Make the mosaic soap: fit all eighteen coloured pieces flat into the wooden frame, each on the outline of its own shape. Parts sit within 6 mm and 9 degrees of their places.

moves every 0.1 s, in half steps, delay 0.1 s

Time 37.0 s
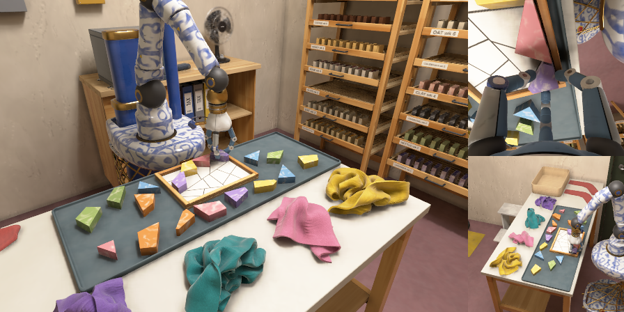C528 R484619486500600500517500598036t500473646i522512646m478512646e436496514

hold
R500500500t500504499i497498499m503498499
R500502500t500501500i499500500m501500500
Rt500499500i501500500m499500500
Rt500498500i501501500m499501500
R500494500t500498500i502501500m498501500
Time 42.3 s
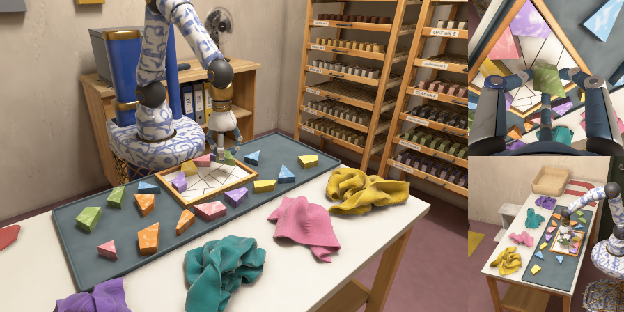C528 R482610461501600501566500425044t500470646i527516646m474515646e440498511

R421508462498584501500
R433510467500574500500
R448512473500558500500
R466510484500536503500
R482504491500518503500
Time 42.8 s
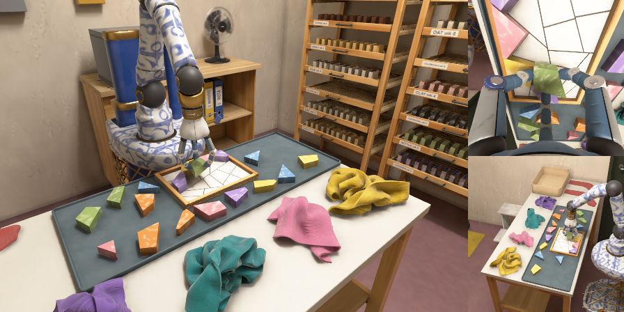C528 R466612453500600500512500401044t500470646i527516646m474515646e437498509

hold
R499500498
R500500500500500500500
hold
hold
R500502500
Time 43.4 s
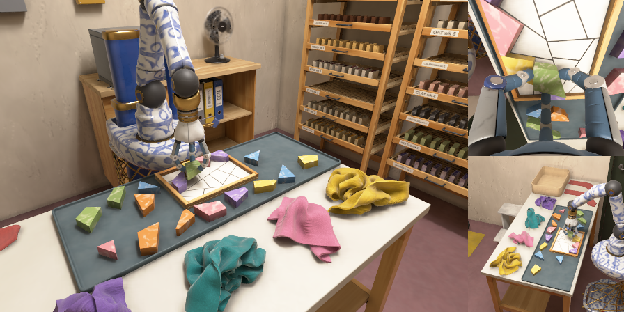C528 R465613452500600500508500400044t500470646i527516646m474515646e437498509

R500506500
R499508498
R499508498
R498510501i491494497m508497497e510502499
R497510503500502500500
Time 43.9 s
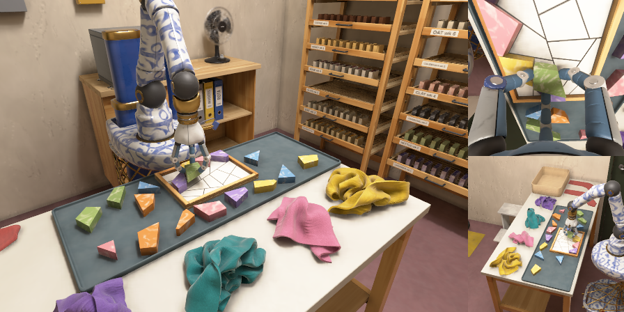C528 R465615452500600500509500400044t500470646i527516646m474515646e439498508

R495508504
R496506501
R498504501
R500502500
hold
